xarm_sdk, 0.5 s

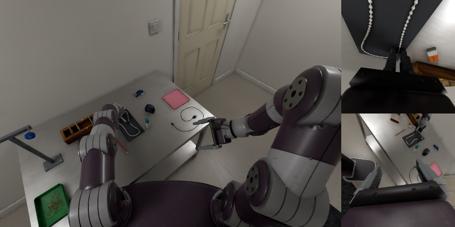R 332 -117 343, 20 69 -69, 89 17 43, 94. L 629 395 25, 28 32 -90, -75 67 0, 16. Base. Camera 18 1 899, 61 1 -79, 1 -100 0
right.set_servo_cartesian([331.6, -116.8, 342.9, 148.4, -35.4, 120.7])
right.set_gripper_position(850)
left.set_servo_cartesian([629.0, 394.8, 24.7, 179.8, 25.4, -131.8])
left.set_gripper_position(143)
base.move(0.0, 0.0, 0.0)

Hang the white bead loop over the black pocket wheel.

right.set_servo_cartesian([331.8, -117.0, 342.8, 148.4, -35.4, 120.7])
left.set_servo_cartesian([629.3, 394.9, 21.8, 179.9, 25.5, -131.8])
base.move(0.3, 0.0, 0.0)
